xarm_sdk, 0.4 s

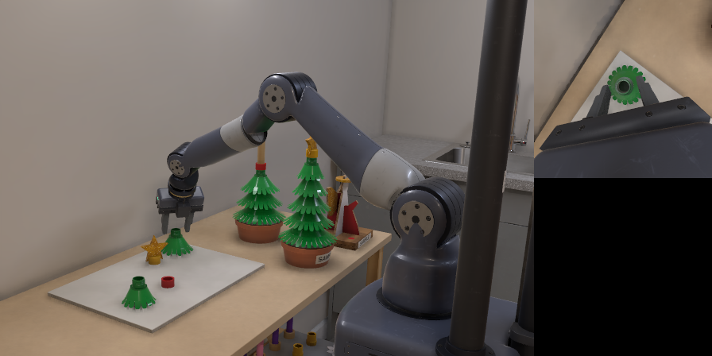R 746 -119 72, 36 -27 -89, -61 -79 -1, 48. Base. Camera -239 1067 588, 50 -83 -24, -85 -52 3
arm.set_servo_cartesian([746.2, -118.5, 72.0, -179.6, -26.6, -37.6])
arm.set_gripper_position(373)
base.move(0.0, 0.0, 0.0)

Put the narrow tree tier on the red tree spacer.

arm.set_servo_cartesian([747.8, -119.7, 66.2, -179.5, -26.6, -37.6])
base.move(0.1, 0.2, 0.0)
